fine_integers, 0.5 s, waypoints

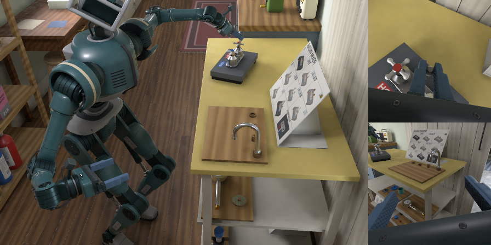R 333 -399 183, 52 85 -7, 84 -50 23, 110. L 378 635 196, 61 45 -65, 57 -82 -3, 12. Base. Camera 899 -1010 952, -37 71 -60, 90 44 -5
33318,-39857,18259,-16057,-11546,-17023,11000,37780,63529,19632,-25118,-7663,-11401,1236,0,0,0

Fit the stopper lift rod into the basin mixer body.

33306,-39843,18214,-16063,-11547,-17021,11000,37431,64249,17232,-25028,-7793,-11337,0,-12,28,1
